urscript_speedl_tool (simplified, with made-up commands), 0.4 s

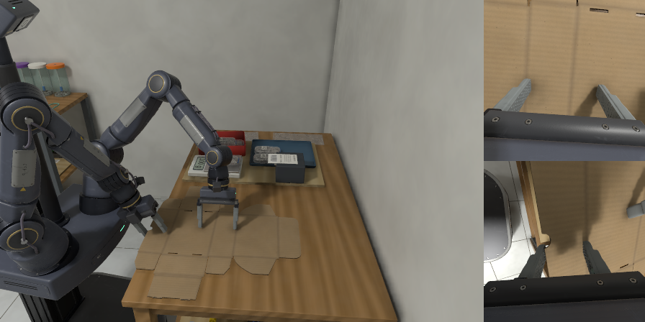R -278 728 861, 42 91 3, 90 -42 -7, 56. L -79 723 888, -3 94 -35, -100 0 8, 102. Base. Camera 741, 0 48 88, 100 0 0

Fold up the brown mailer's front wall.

right: speedl(in_tool([0.001, 0.022, -0.038, -0.06, 0.09, 0.01]), a=5)
right: rq_move(142)
left: speedl(in_tool([0.000, 0.000, 0.000, 0.00, 0.00, 0.00]), a=5)
left: rq_move(18)
set_base([0.000, 0.000, 0.000])
